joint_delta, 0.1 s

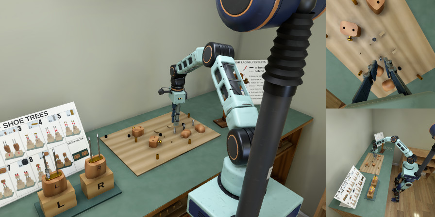R joints 29 56 13 68 -13 57 -82, 614 -223 90, 0 1 -100, 93 -38 0, 25. Torso joints 438. Base. Camera -309 594 811, 69 -55 -47, -61 -79 3

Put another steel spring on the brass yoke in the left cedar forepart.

R499507499499499494500500 B500500500
